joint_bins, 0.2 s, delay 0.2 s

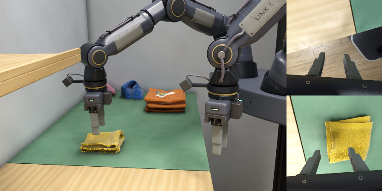R joints -25 82 -22 41 0 67 42, 628 -10 867, -3 -7 -100, -38 -92 7, 60. L joints 40 36 30 120 -63 41 -7, 378 287 891, 0 0 -100, -71 -71 0, 40. Torso joints 584. Base. Camera 737 884 1192, -27 -93 -25, -96 28 -2

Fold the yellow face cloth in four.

128 127 128 129 128 128 128 139 128 128 128 128 128 128 128 92 128 128 128 128
